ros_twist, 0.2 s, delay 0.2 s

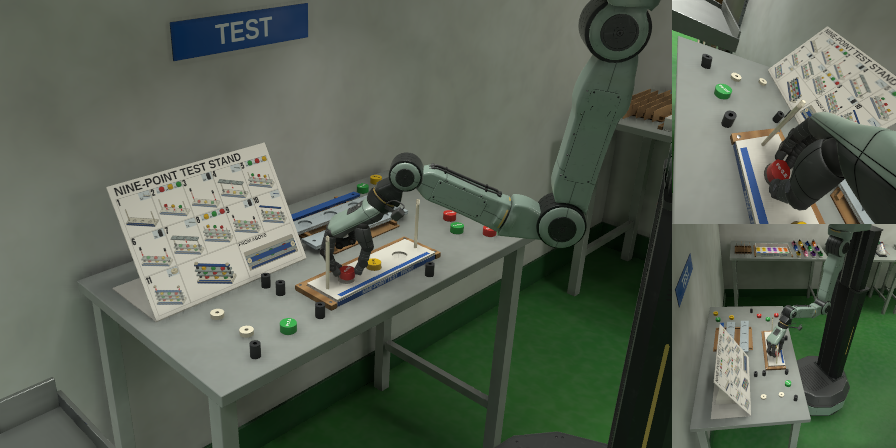R 561 137 52, 0 0 -100, 96 27 0, 27, tips 20 32 148, 31 79 150, 8 78 150, -13 51 68. Base. Camera 25 1521 863, 34 -84 -43, -93 -38 0

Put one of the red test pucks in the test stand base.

twist: {linear: {x: 0.004, y: 0.001, z: -0.022}, angular: {x: 0.00, y: 0.00, z: 0.00}}
gripper: {position: 0.013}
thumb: {thumb_x: 0.000, thumb_y: 0.000, thumb_z: 0.000}
index: {index_x: 0.000, index_y: 0.000, index_z: 0.000}
middle: {middle_x: 0.000, middle_y: 0.000, middle_z: 0.000}
ring: {ring_x: 0.000, ring_y: 0.000, ring_z: 0.000}
cmd_vel: {linear: {x: 0.000, y: 0.000}, angular: {z: 0.00}}
